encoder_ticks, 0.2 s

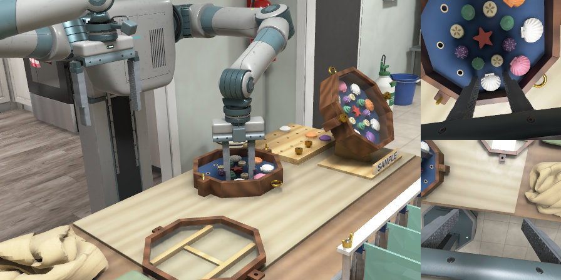R joints 112 69 -93 122 -74 101 -126, 464 -381 265, 0 0 -100, 0 -100 0, 128. L joints 93 -3 -110 75 -82 72 31, 611 -115 39, 0 0 -100, 70 71 0, 47. Torso joints 653. Base. Camera 1359 -962 566, -66 66 -34, 72 69 -5
3321,2831,989,3433,1205,3192,616,128,3107,2018,800,2899,1119,2865,2398,47,653,0,0,2048

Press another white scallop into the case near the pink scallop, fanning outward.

3324,2832,990,3437,1207,3193,619,128,3114,2021,804,2906,1122,2868,2401,52,653,0,0,2048
